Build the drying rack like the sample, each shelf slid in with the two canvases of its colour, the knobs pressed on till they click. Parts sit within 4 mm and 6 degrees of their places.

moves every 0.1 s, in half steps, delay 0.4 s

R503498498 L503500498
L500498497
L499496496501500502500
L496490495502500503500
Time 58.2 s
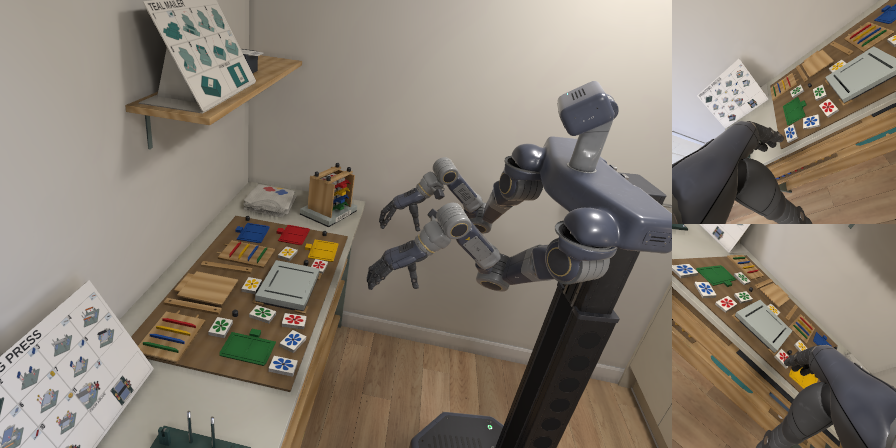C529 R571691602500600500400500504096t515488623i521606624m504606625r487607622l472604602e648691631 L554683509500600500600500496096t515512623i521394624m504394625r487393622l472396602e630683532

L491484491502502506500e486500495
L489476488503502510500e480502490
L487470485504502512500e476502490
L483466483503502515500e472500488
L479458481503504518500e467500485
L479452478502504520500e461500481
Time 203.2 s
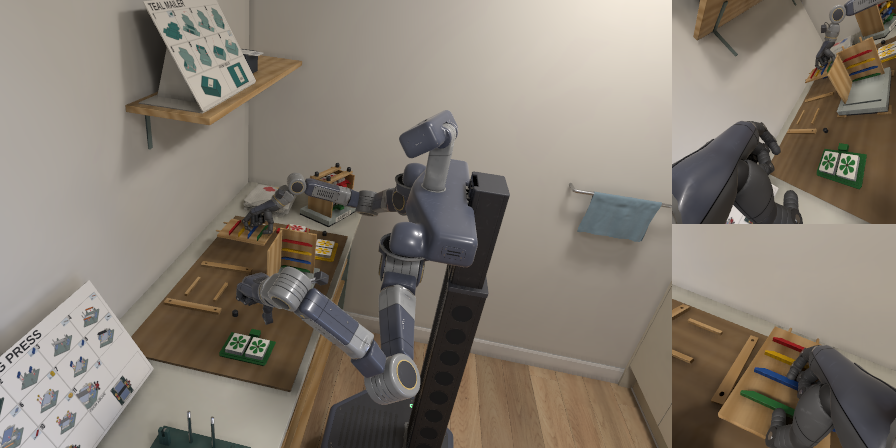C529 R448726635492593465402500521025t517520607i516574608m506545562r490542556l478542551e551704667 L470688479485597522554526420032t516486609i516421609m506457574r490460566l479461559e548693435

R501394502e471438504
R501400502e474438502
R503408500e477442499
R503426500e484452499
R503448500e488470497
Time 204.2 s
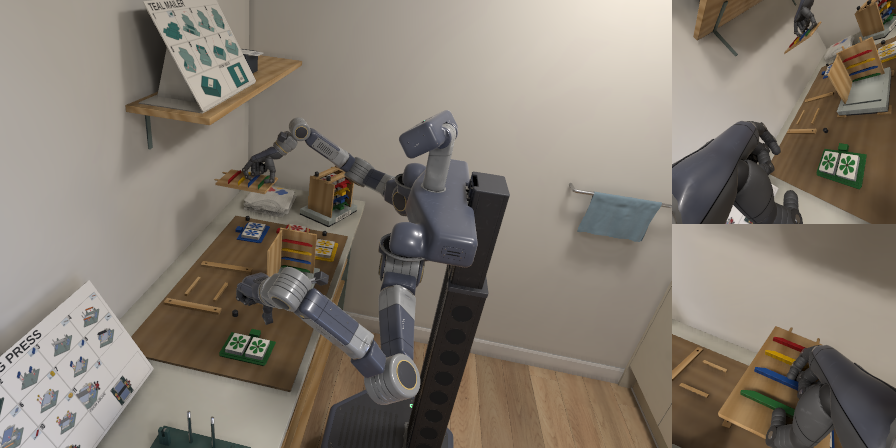C529 R448677635492593464402500521024t517520607i516574608m506545562r490543556l478542551e539674671 L470688479485597522554526420032t516486609i516421609m506457574r490460566l479461559e548693435

B500501501
B501507509
B503517525
B504530542
B505540555
B506546563
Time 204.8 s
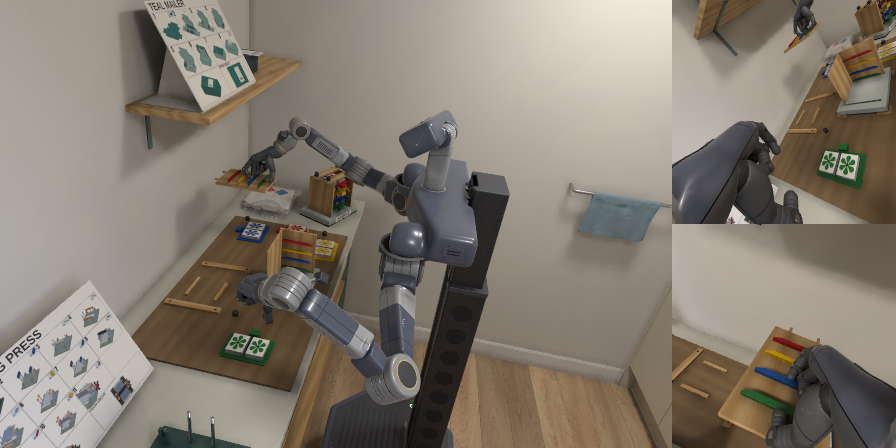C529 R447677634493593464402500521024t517520607i516574608m506545562r490543556l478542551e538673671 L470688478485597521554526420032t516486609i516421609m506457574r490460566l479461559e548693434

B506548566
B505546563
B504540555
B503530543
B503519528
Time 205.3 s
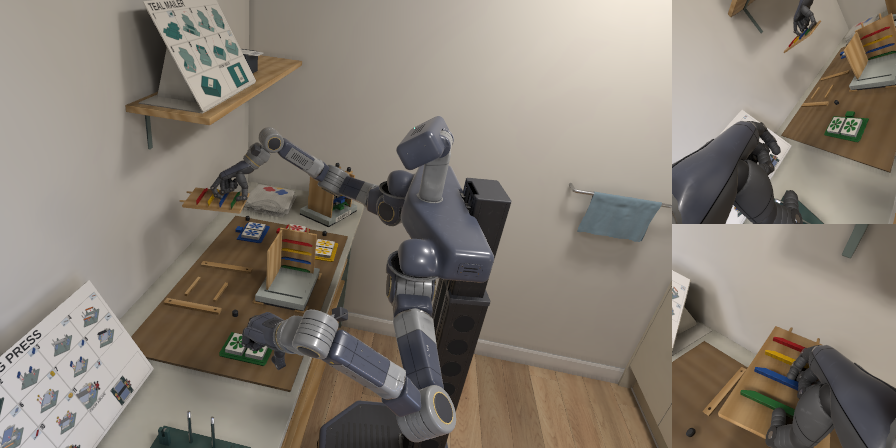C529 R429677587500593464400500502024t517520607i516574608m506545562r490543556l478542551e514673645 L480688438482597519568526432032t516486609i516421609m506457574r490460566l479461559e563693414

R499500513 B502508513
B504507511
B509516524
B514528542
B518538556
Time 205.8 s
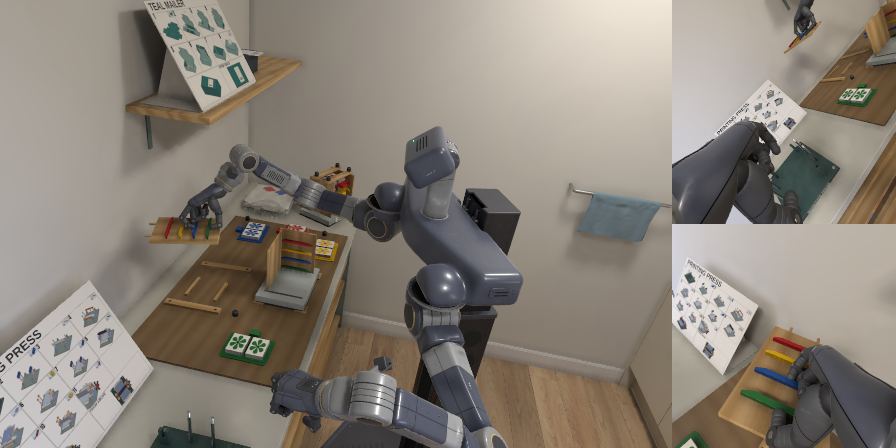C529 R421677544505593465401500486024t517520607i516574608m506545562r490543556l478542551e494673612 L496688405478596516578527444032t516486609i516421609m506457574r490460566l479461559e584693393

B521544564
B522546566
B520543562
B517536554
B513527541
